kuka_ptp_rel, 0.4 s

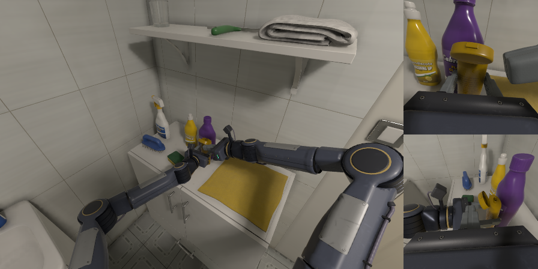R joints 35 41 43 99 41 11 -101, 622 -119 179, 64 64 -42, 70 -71 0, 0. L joints 17 98 74 77 10 -28 69, 698 -133 104, 78 -60 -18, -61 -80 0, 55. Torso joints 517. Camera 60 -14 694, 78 -12 -61, -15 -99 0

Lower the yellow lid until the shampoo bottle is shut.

R: PTP_REL {A1 -4.76, A2 2.10, A3 -2.92, A4 -3.64, A5 -0.69, A6 -0.37, A7 1.76}
R: GRIP(0.2)
L: PTP_REL {A1 0.18, A2 0.47, A3 0.31, A4 0.22, A5 -0.96, A6 -0.13, A7 0.07}
L: GRIP(50.0)
